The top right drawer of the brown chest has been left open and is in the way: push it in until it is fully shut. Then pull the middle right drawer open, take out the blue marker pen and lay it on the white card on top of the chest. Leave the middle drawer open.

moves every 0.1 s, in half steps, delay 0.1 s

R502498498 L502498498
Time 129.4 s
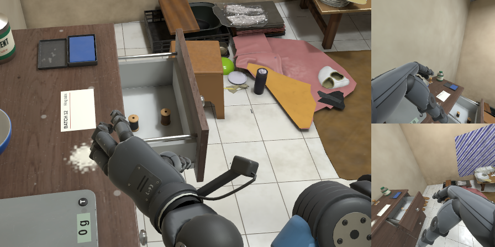C548 R621634450425562477481514597096t517487622i529606624m506607625r482607621e715659435 L492634361504559580588535469096t517513622i529394624m506393625r482393621e508689291

hold
Lr501511502
Lr504542495
Lr505564468
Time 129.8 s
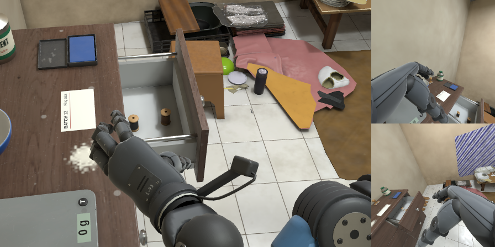C548 R622634450425562477481514597096t517487622i529606624m506607625r482607621e715659435 L492634361504559580588535469096t517513622i529394624m506393625r482395621e508689291

Lr504554450
Lr501527455
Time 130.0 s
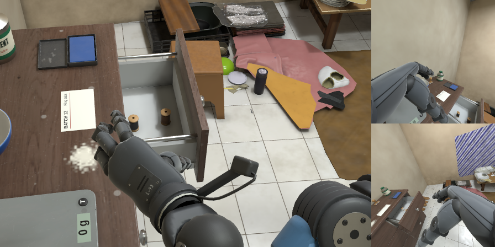C548 R622634450425562477481514597096t517487622i529606624m506607625r482607621e715659435 L492634361504559580588535469096t517513622i529394624m506393625r486434616e508689291

hold
Lr500501492
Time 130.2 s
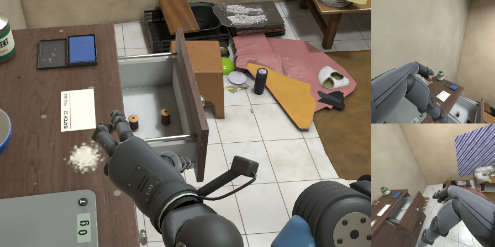C548 R622634450425562477481514597096t517487622i529606624m506607625r482607621e715659435 L492634361504559580588535469096t517513622i529394624m506393625r487460578e508689291

Lr500500495
L502506508502506504500r500499496
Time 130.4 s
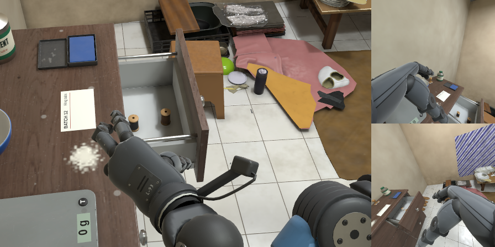C548 R622634450425562477481514597096t517487622i529606624m506607625r482607621e715659435 L492634361504559580588535469096t517513622i529394624m506393625r487461571e508689291

L499520522502514508500
L496538540501522514500
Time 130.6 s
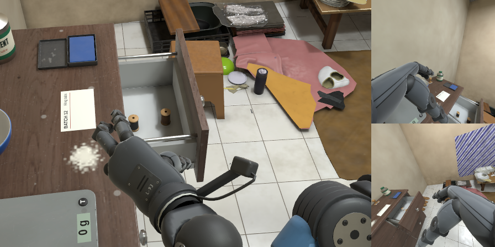C548 R622634450425562477481514597096t517487622i529606624m506607625r482607621e715659435 L492635361505559581587536468096t517513622i529394623m506393625r487461568e509690291

L493554556503530520500
L494564570503538524500
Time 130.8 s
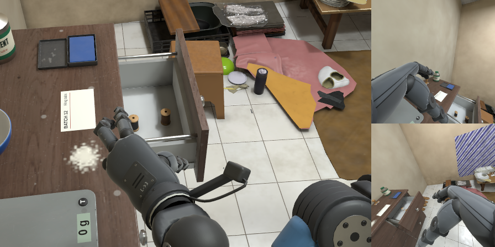C548 R622634450425562477481514597096t517487622i529606624m506607625r482607621e715659435 L491639366509559580583541461096t517513622i529394623m506393625r487460567e511695294

L497570580502540526500
L505570588503536524500
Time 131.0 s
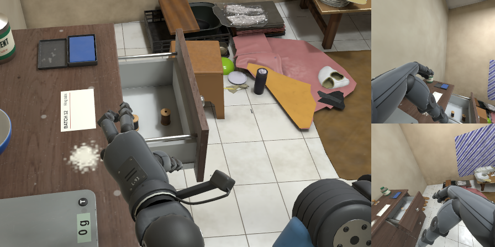C548 R622634450425562477481514597096t517487622i529606624m506607625r482607621e715659435 L491646374515560579572548450096t517513622i529394623m506393625r487460567e514702298

L514564595503528520500
L526556598501520516500
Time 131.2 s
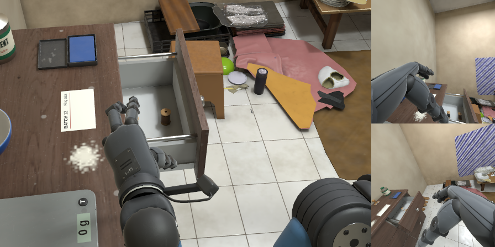C548 R622634450425562477481514597096t517487622i529606624m506607625r482607621e715659435 L491654383521561577560555441096t517513622i529394623m506393625r487460567e516708302

L536548598501514512500
L544542599499508510500
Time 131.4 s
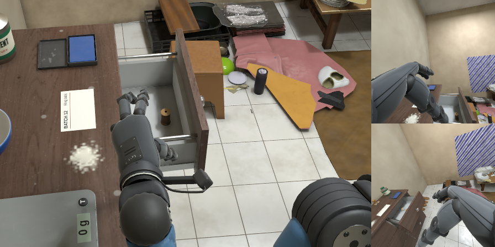C548 R622634450425562477481514597096t517487622i529606624m506607625r482607621e715659435 L493661394523562575551558437096t517513622i529394623m506393625r487460567e516710306

L550538599498504508500
L552536599498500508500e483510549
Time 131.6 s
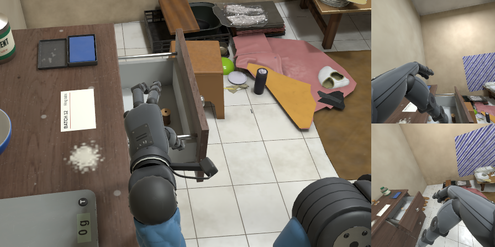C548 R622634450425562477481514597096t517487622i529606624m506607625r482607621e715659435 L498666406524563574547560435096t517513622i529394623m506393625r487460567e516711309

L550538599496498508500e482512563
L550540597491496511500e478508571
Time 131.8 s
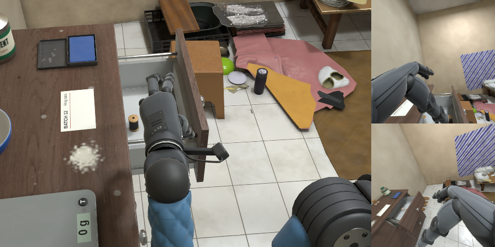C548 R622634450425562477481514597096t517487622i529606624m506607625r482607621e715659435 L503671417523564573544560434096t517513622i529394623m506393625r487460567e514712314

L550544595487494517500e477504581
L550550595481492523500e480502597
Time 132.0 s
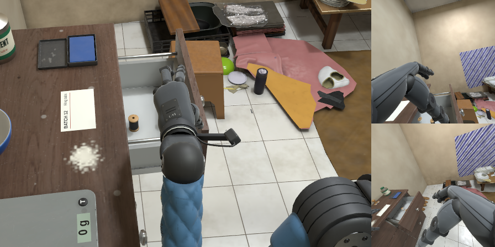C548 R622634450425562477481514597096t517487622i529606624m506607625r482607621e715659435 L509676428519567571543560432096t517513622i529394623m506393625r487460567e512713322

L548554593474488528500e485498611
L545554585470484534500e493494618
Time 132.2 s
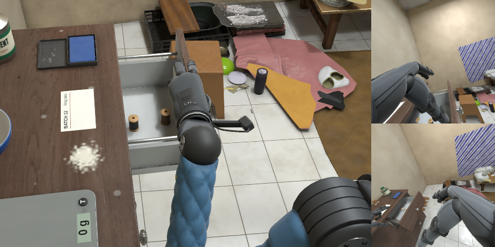C548 R622634450425562477481514597096t517487622i529606624m506607625r482607621e715659435 L514682438512573567540558429096t517513622i529394623m506393625r487460567e510714332

L540554573468482536500e505494617
L534554564466482536500
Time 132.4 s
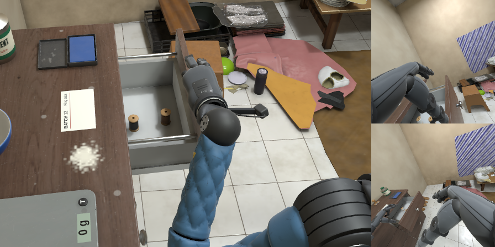C548 R622634450425562477481514597096t517487622i529606624m506607625r482607621e715659435 L518688448499581558536555425096t517513622i529394623m506393625r487460567e509713344

L534552562464482538500
L534552562466482538500
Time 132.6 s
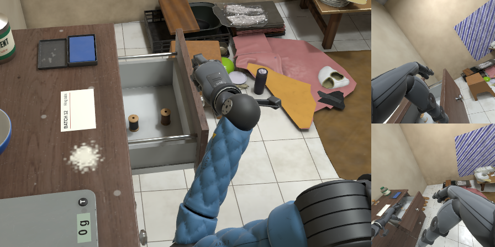C548 R622634450425562477481514597096t517487622i529606624m506607625r482607621e715659435 L522695455484587546535549420096t517513622i529394623m506393625r487460567e510713357

L534554562466482536500
L534554562466482536500
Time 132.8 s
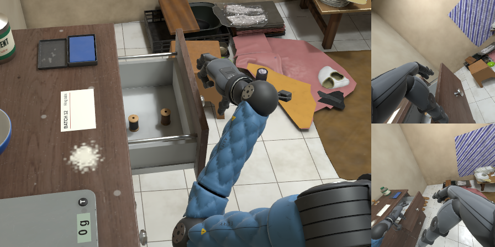C548 R622634450425562477481514597096t517487622i529606624m506607625r482607621e715659435 L525701462468589533534543416096t517513622i529394623m506393625r487460567e515711369

L534554562466482536500
L532552560468484534500
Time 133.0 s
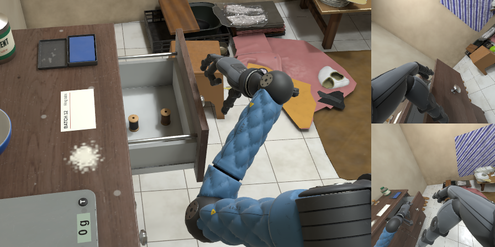C548 R622634450425562477481514597096t517487622i529606624m506607625r482607621e715659435 L528707468454587518535536413096t517513622i529394623m506393625r487460567e521710379

L529548554472486530500
L522538541478490525500
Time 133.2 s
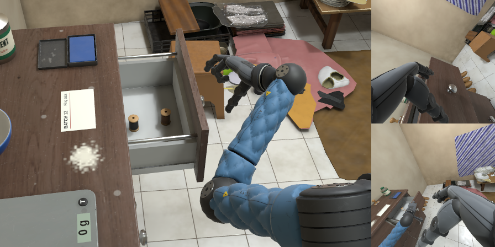C548 R622634450425562477481514597096t517487622i529606624m506607625r482607621e715659435 L531713475442581503536529412096t517513622i529394623m506393625r487460567e529708388

L514526527483492517500
L507514514489496509500
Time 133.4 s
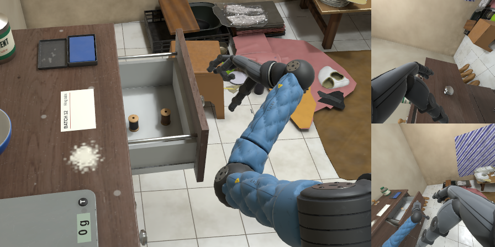C548 R622634450425562477481514597096t517487622i529606624m506607625r482607621e715659435 L533718479434575493537525411096t517513622i529394623m506393625r487460567e535705395

L504506504
hold
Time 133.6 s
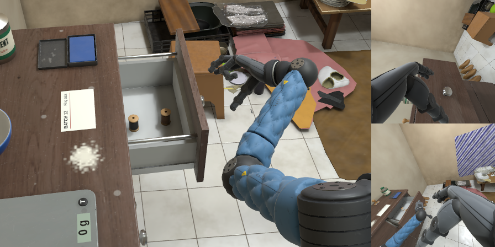C548 R622634450425562477481514597096t517487622i529606624m506607625r482607621e715659435 L534719481431571488538522410096t517513622i529394623m506393625r487460567e539704397

hold
hold
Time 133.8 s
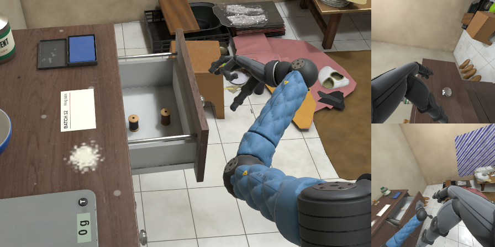C548 R622634450425562477481514597096t517487622i529606624m506607625r482607621e715659435 L534720481431571489538522410096t517513622i529394623m506393625r487460567e539704397

hold
hold
L498496498
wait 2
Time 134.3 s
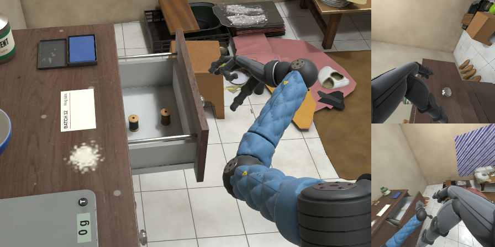C548 R622634450425562477481514597096t517487622i529606624m506607625r482607621e715659435 L534720481431572489538522410096t517513622i529394623m506393625r487460567e539704397

L496496496
L478500493
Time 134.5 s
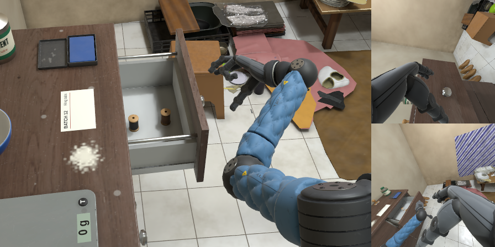C548 R622634450425562477481514597096t517487622i529606624m506607625r482607621e715659435 L534720481431572489538522410096t517513622i529394623m506393625r487460567e539704397

L461502490
L449504487
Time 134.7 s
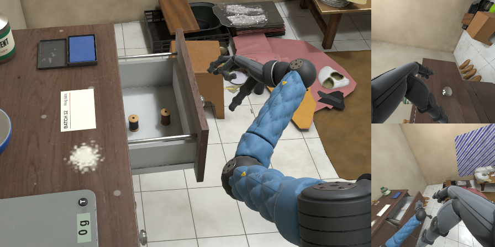C548 R622634450425562477481514597096t517487622i529606624m506607625r482607621e715659435 L532720481431572489538523410096t517513622i529394623m506393625r487460567e537704396

L443502486
L433502486e455496479
